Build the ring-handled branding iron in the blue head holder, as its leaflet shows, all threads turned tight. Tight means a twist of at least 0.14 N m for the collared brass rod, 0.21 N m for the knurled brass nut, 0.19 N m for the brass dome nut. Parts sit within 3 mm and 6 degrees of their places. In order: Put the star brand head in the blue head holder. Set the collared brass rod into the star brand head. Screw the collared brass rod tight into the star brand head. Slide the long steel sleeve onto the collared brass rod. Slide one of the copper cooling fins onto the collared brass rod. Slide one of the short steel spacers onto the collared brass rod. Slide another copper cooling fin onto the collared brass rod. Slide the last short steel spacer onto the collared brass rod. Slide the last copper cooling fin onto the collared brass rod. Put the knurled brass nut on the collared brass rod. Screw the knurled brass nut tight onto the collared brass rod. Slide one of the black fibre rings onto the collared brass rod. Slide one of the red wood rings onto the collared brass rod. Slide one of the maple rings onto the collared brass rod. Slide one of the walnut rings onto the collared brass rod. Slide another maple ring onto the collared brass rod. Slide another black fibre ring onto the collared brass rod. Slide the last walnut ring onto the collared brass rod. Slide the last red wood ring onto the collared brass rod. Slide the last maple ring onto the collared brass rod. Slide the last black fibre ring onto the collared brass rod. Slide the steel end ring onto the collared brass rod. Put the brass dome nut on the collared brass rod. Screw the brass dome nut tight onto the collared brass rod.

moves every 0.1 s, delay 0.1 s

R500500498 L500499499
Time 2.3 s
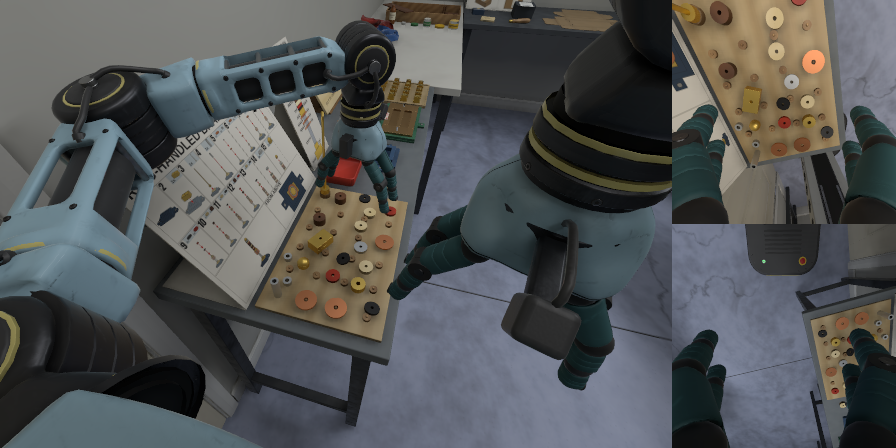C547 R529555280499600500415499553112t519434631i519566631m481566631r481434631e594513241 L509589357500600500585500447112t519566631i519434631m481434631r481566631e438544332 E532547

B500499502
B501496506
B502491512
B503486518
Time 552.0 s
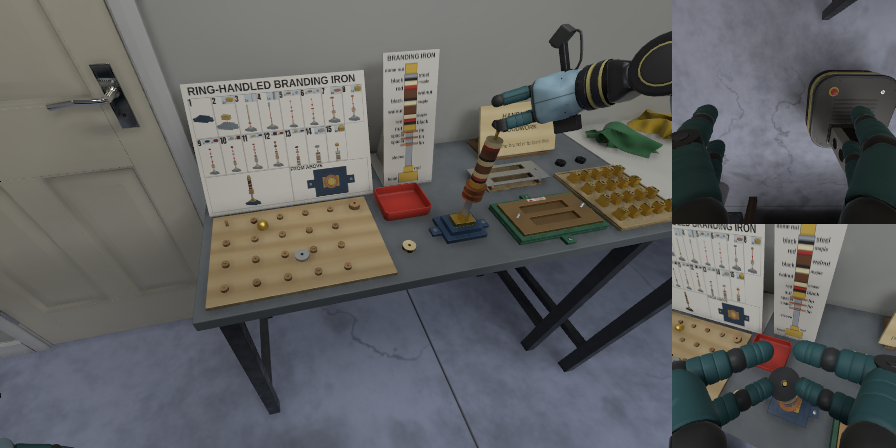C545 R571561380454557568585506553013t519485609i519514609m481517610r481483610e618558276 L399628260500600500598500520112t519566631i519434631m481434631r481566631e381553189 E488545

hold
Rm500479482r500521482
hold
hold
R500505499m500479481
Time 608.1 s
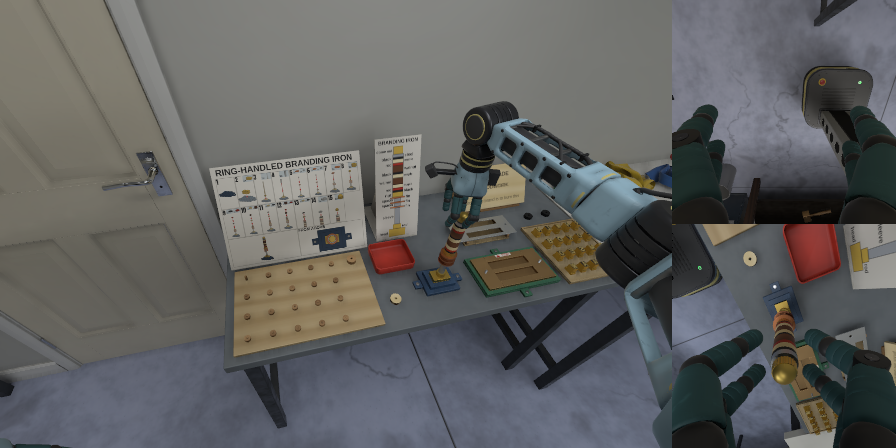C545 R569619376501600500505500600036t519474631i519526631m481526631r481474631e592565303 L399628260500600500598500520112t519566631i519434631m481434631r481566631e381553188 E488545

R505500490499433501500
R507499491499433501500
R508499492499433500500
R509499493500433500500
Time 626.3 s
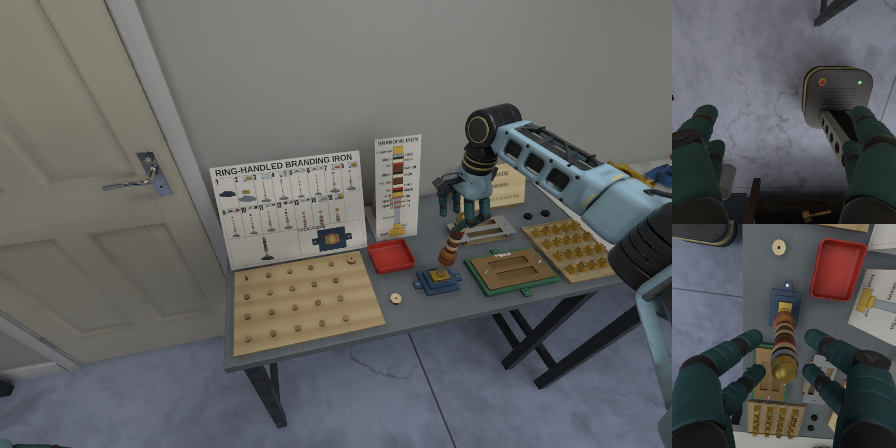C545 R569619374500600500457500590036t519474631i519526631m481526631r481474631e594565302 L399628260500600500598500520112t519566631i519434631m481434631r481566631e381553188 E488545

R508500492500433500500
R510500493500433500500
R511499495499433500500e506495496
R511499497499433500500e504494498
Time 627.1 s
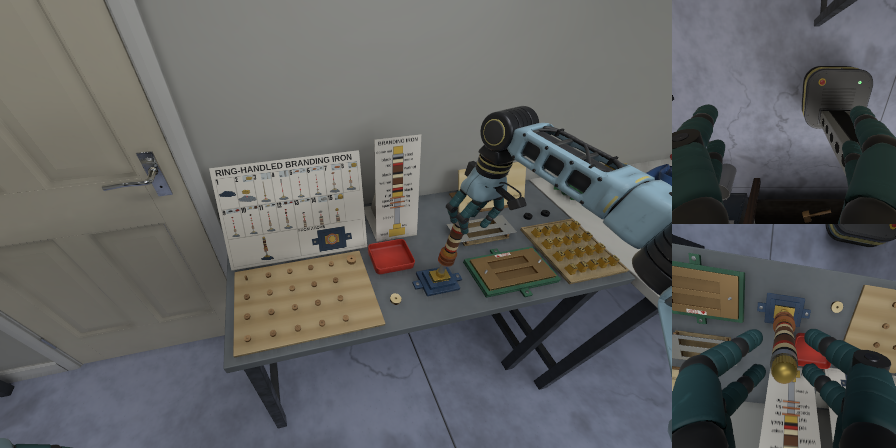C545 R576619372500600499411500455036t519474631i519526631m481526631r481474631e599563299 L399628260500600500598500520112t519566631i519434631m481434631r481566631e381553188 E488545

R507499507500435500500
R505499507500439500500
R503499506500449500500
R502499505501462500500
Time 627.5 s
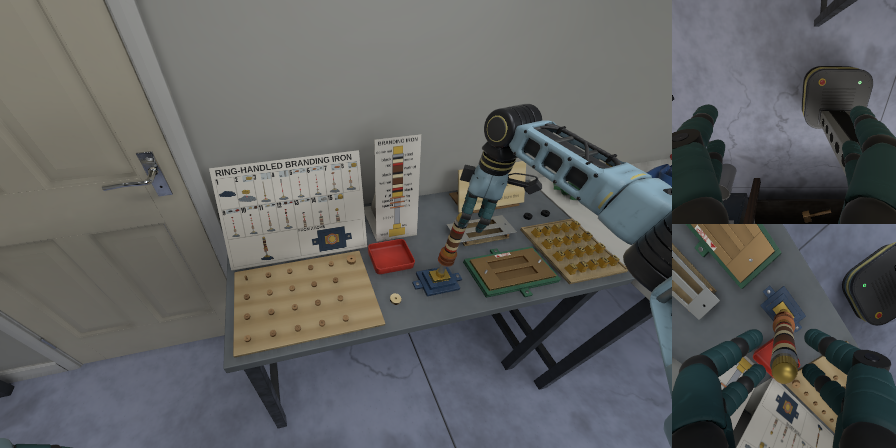C545 R578619375500600499465499406036t519474631i519526631m481526631r481474631e597563301 L399628260500600500598500520112t519566631i519434631m481434631r481566631e381553188 E488545

R501499502501477500500
hold
hold
hold
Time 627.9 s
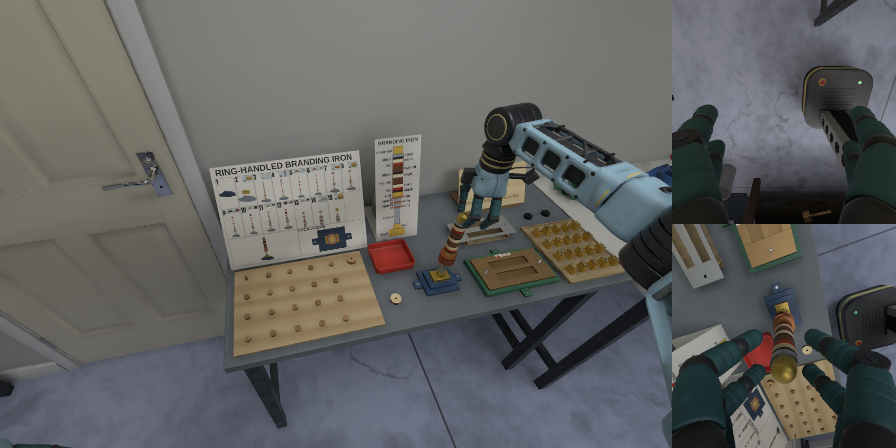C545 R578619376500600500491500400036t519474631i519526631m481526631r481474631e596563301 L399628260500600500598500520112t519566631i519434631m481434631r481566631e381553188 E488545

hold
Rt500505500i500495500m500493500r500508500
Rm500492500
Rm500492500r500508501
Rm500491500r500508500
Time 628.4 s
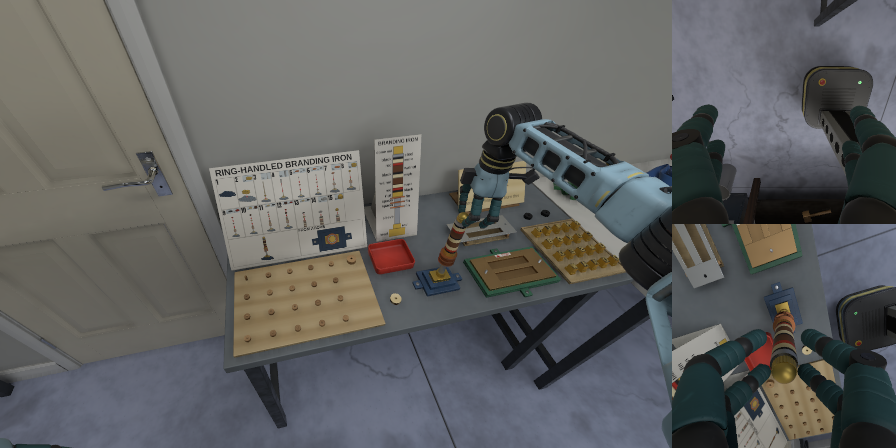C545 R578619376500600500491500400028t519478631i519522631m481520631r481480631e596563301 L399628260500600500598500520112t519566631i519434631m481434631r481566631e381553188 E488545

Rm500491499r500508500
Rm500490499r500510499
Rm500490498r500510498
hold
Rm500490497
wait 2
R500500498500512500500e500497501
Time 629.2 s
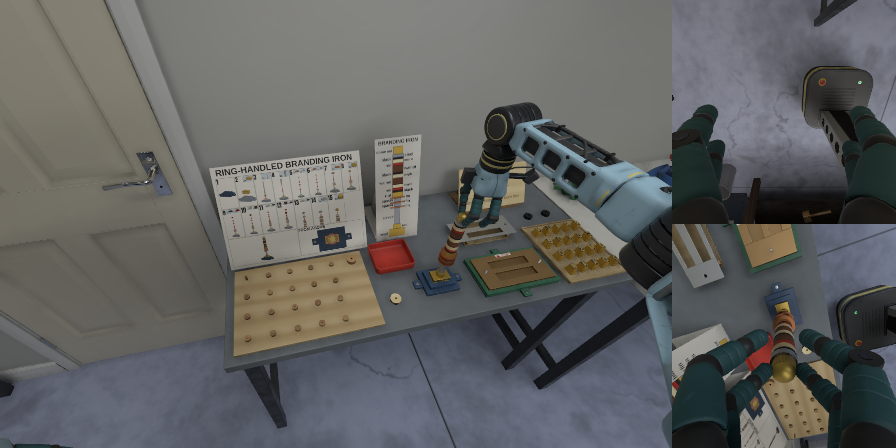C545 R578619376500600500491500400026t519479631i519521631m481518633r481481633e596563301 L399628260500600500598500520112t519566631i519434631m481434631r481566631e381553188 E488545

R500500496500525500500
R499501493500542500500
R497501491500554500500
R495501491500562500500
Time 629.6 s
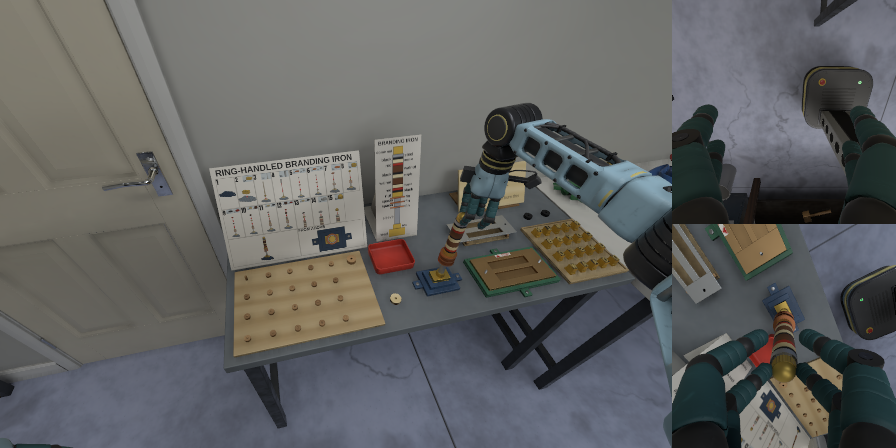C545 R578619375500600500468500405026t519479631i519521631m481518633r481481633e597562301 L399628260500600500598500520112t519566631i519434631m481434631r481566631e381553188 E488545

R493500492500565500500
R492501494500567500500e501500500
R491501495500568500500
R490500497500568500500
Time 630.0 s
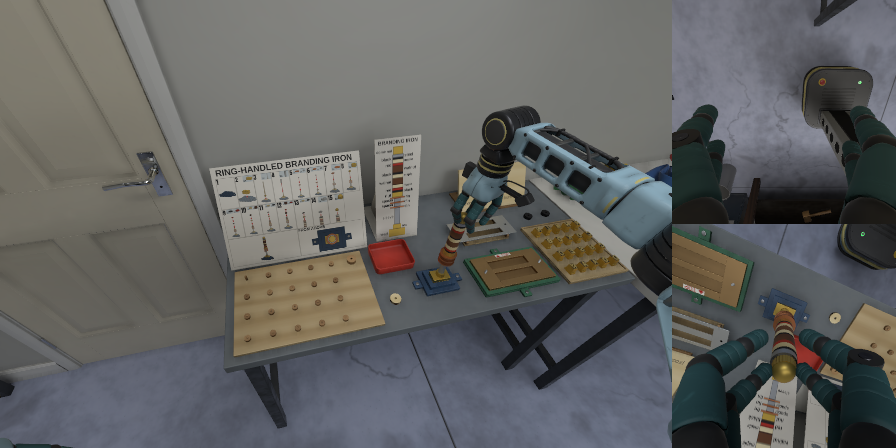C545 R576619373500600500412500452026t519479631i519521631m481518633r481481633e599563299 L399628260500600500598500520112t519566631i519434631m481434631r481566631e381553189 E488545

R490500499500568500500
R490501501500568500500
R491501503500568500500
R492500505500567500500
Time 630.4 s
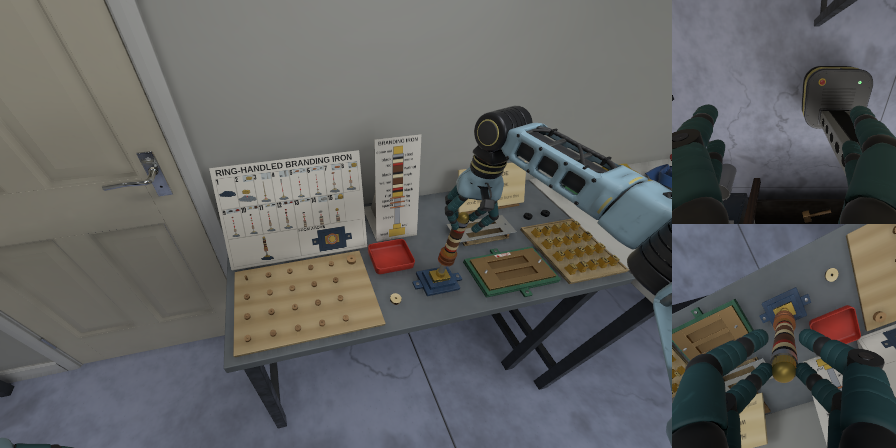C545 R572619372501600500405501530026t519479631i519521631m481518633r481481633e598564300 L399628260500600500598500520112t519566631i519434631m481434631r481566631e381553189 E488545

R493500507500567501500e489500508
R495500508501567501500
R497500509501568500500
R499501510501568500500
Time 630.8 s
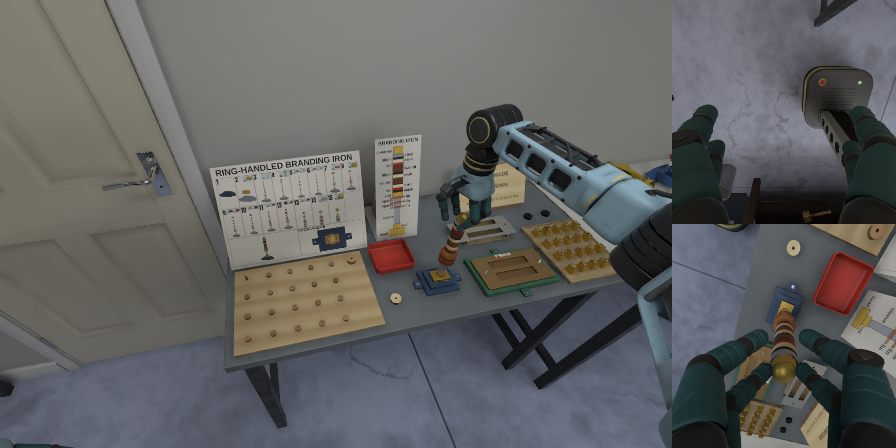C545 R570619375500600500454501589026t519479631i519521631m481518633r481481633e594565302 L399628260500600500598500520112t519566631i519434631m481434631r481566631e381553189 E488545

R501501510501568500500
R503500509501567500500
R505500509501567500500
R507500508501568500500e492499505
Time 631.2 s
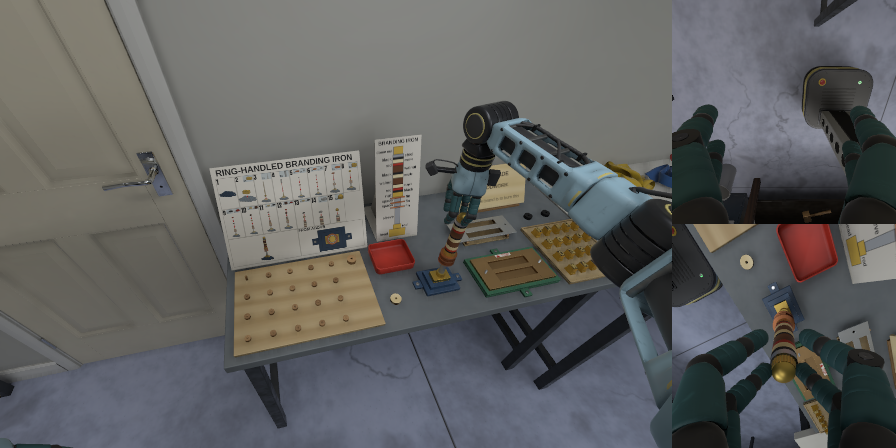C545 R570619378500600500532500595026t519479631i519521631m481518633r481481633e590565305 L399628260500600500598500520112t519566631i519434631m481434631r481566631e381553188 E488545

R508500506501568500500e494498505
R509500504501567500500e497498503
R510500503501567500500
R511500501500567500500
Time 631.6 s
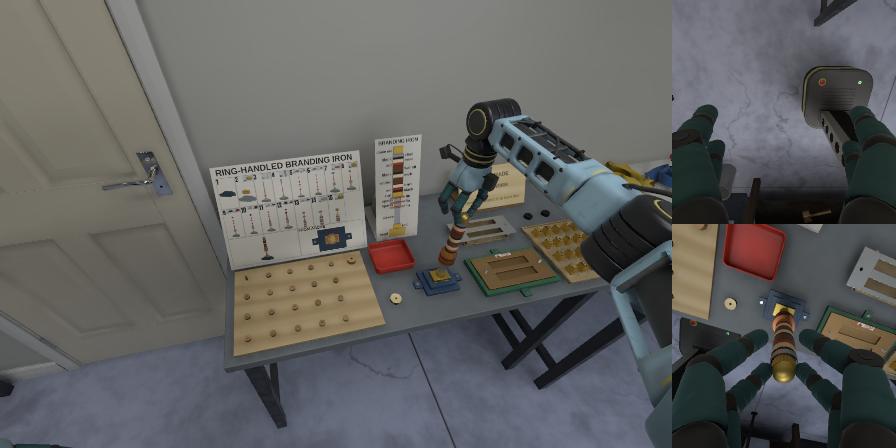C545 R572619381500600500590500543026t519479631i519521631m481518633r481481633e588565306 L399628260500600500598500520112t519566631i519434631m481434631r481566631e381553188 E488545

R511501499500567499500
R511501496500566499500
R509500495501562499500
R508500495501551499500
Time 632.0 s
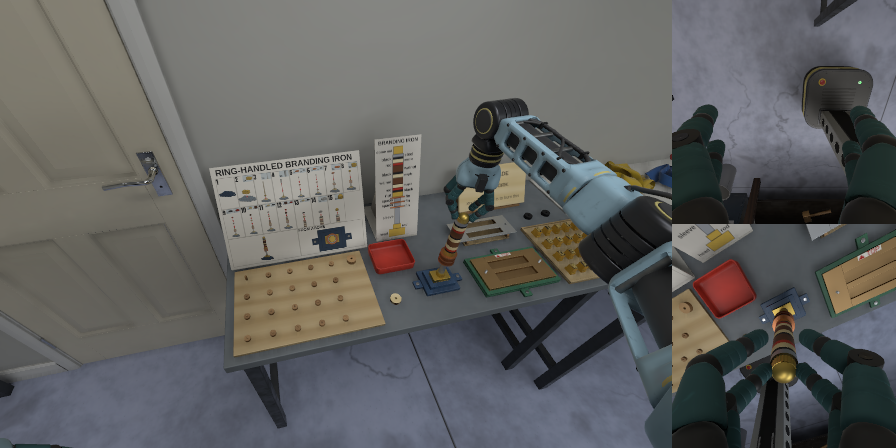C545 R575619381500600499594500467026t519479631i519521631m481518633r481481633e588566306 L399628260500600500598500520112t519566631i519434631m481434631r481566631e381553188 E488545

R505500496500538500500
R503500497500523500500e503498498
hold
hold
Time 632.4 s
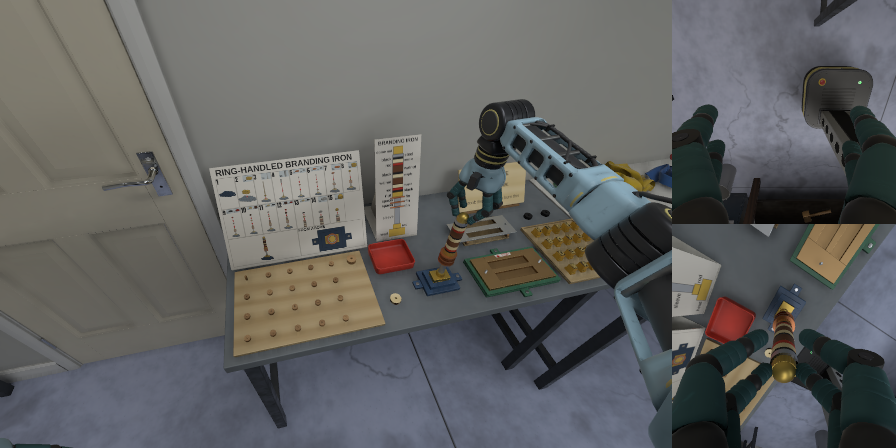C545 R577619380500600500567500425026t519479631i519521631m481518633r481481633e590567304 L399628260500600500598500520112t519566631i519434631m481434631r481566631e381553188 E488545

hold
hold
R501500499500499500500m500493498r500507498
Rm500497499r500502499
R500500499500498500500t500499500i500501500m500501500r500499500
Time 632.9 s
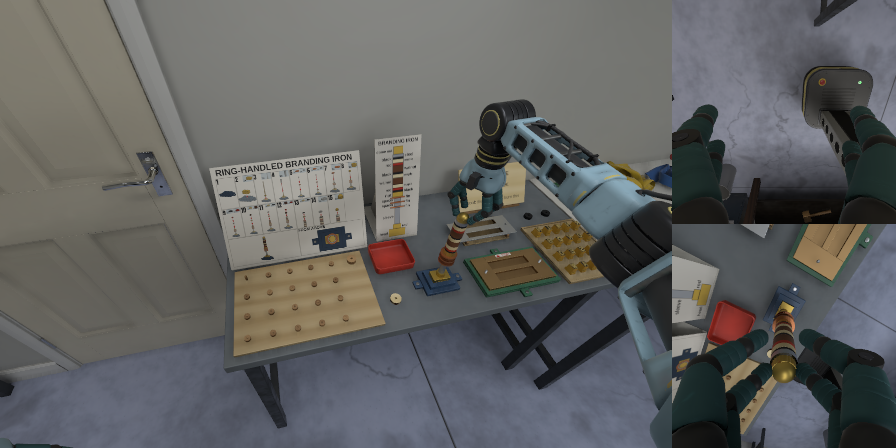C545 R577619379500600500564500423026t519479631i519521631m481518633r481481633e591566304 L399628260500600500598500520112t519566631i519434631m481434631r481566631e381553188 E488545

R500500500500496500500t500496500i500504500m500503500r500497500
R499500501500487500500t500494500i500506500m500505500r500495500
R497500502500475500500t500496500i500504500m500510499r500491499
R495500502500460500500t500499500m500506498r500494498
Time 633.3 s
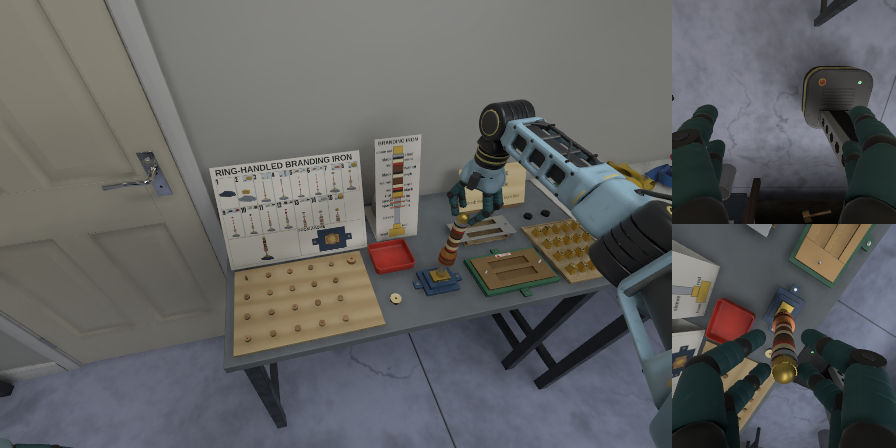C545 R577619380500600499569499427032t519475631i519524631m481521633r481478633e590566304 L399628260500600500598500520112t519566631i519434631m481434631r481566631e381553188 E488545

R492500502500447500500r500498499
R491499502500439500500m500499499r500501499
R490499501500435500500
R490499499500433501500
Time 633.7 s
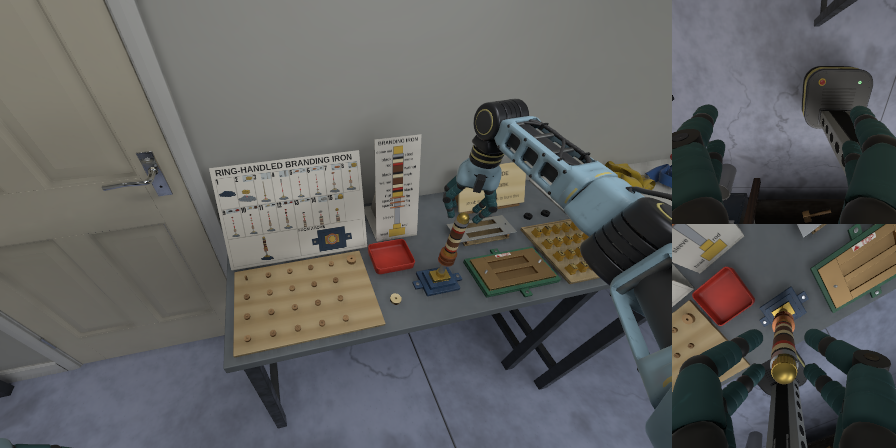C545 R575619381501600499597499474035t519474631i519526631m481527631r481473632e588566306 L399628260500600500598500520112t519566631i519434631m481434631r481566631e381553188 E488545

R490499496500433501500e501497500
R491500494500433501500e503497500
R492499492500433500500e506496498
R493500491500433500500
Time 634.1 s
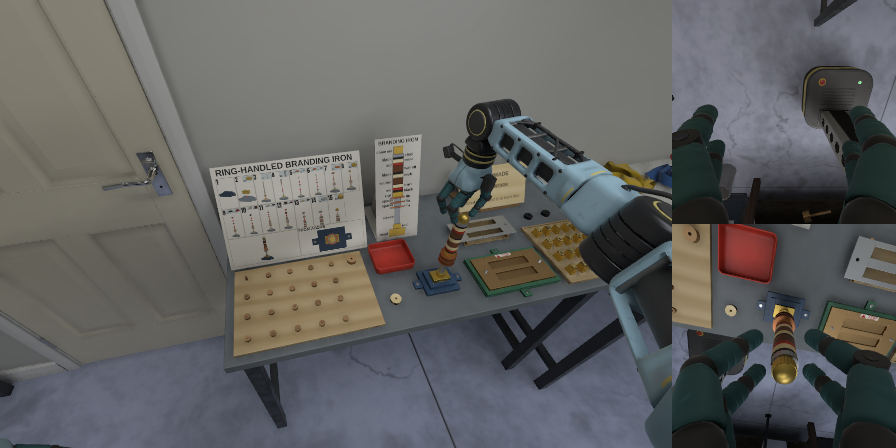C545 R571619380500600500586500550035t519474631i519526631m481526631r481474631e588565306 L399628260500600500598500520112t519566631i519434631m481434631r481566631e381553188 E488545

R495500490499433500500
R497500489499433501500
R499500488499433501500
R501499488499433501500
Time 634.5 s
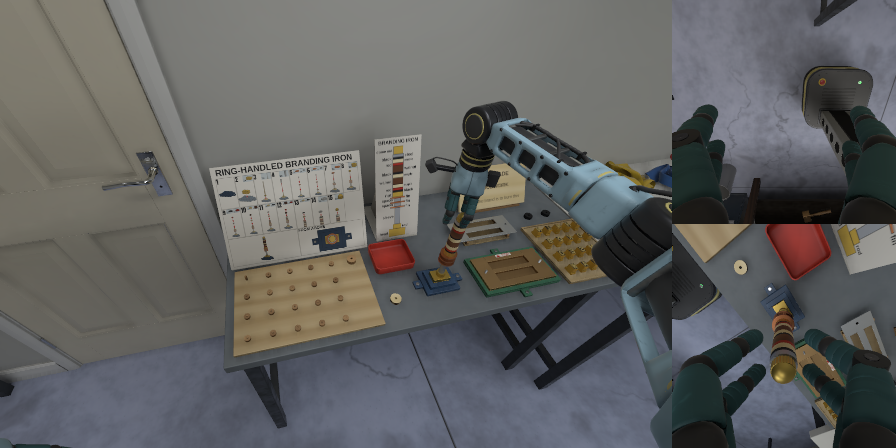C545 R569619378501600500525500597035t519474631i519526631m481526631r481474631e591565304 L399628260500600500598500520112t519566631i519434631m481434631r481566631e381553188 E488545

R503499488499433500500
R505499489499433500500
R507500490500432500500e511496493
R508500492500432500500e509495495
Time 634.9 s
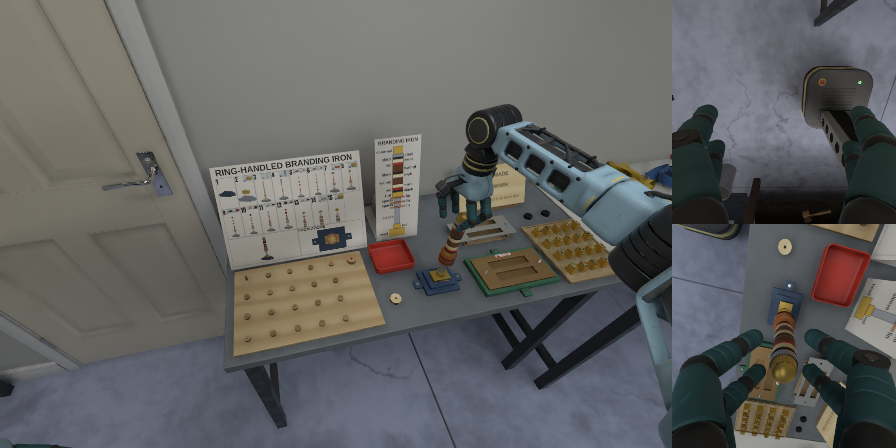C545 R570619374500600500457500590035t519474631i519526631m481526631r481474631e595565302 L399628260500600500598500520112t519566631i519434631m481434631r481566631e381553188 E488545

R509500494499433500500e507495495
R510499496499433500500
R511499498499433500500
R511499500499433500500
